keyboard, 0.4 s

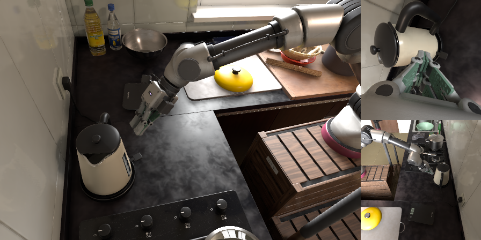R -78 560 463, -54 78 -31, 67 62 40, 0. Camera 763, 7 75 66, 100 -9 0

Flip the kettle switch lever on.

> a6 f89 s3 i1 q3 l2
